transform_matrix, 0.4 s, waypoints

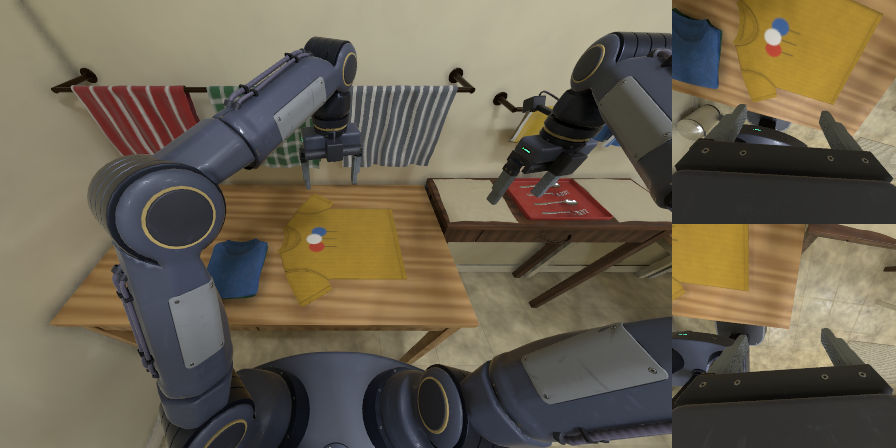R 404 -377 1193, -1 0 -100, 21 -98 0, 98. L 471 10 1177, -1 0 -100, 21 -98 -1, 98. Base. Head 0 49. Camera 51 -1 1502, 66 0 -75, 0 -100 0
right matrix: 0.977 0.212 -0.005 0.404 0.212 -0.977 0.002 -0.377 -0.005 -0.003 -1.000 1.193; gripper: 0.098
left matrix: 0.977 0.212 -0.006 0.471 0.212 -0.977 0.004 0.010 -0.005 -0.005 -1.000 1.177; gripper: 0.098
base: 0.000 0.000 0.000
head: 0.000 0.851

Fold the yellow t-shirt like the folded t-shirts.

right matrix: 0.882 0.472 0.002 0.469 0.472 -0.882 0.002 -0.331 0.003 -0.001 -1.000 1.135; gripper: 0.091
left matrix: 0.881 0.472 -0.003 0.506 0.472 -0.881 0.005 0.056 0.000 -0.006 -1.000 1.126; gripper: 0.090
head: -0.002 0.851
